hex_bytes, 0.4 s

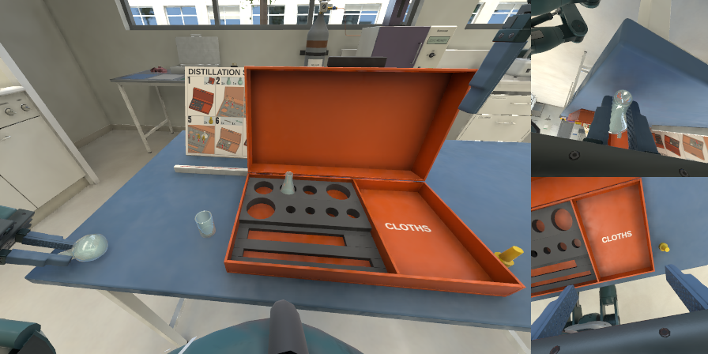R 325 67 236, 0 100 0, 100 0 -9, 110. L -373 321 181, 75 64 18, -23 0 97, 19. Base. Head 5 38. Camera 349, 0 61 79, 100 0 0

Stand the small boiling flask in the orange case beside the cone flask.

8008008008008008000007B78097C2800800800DBB800800800800800
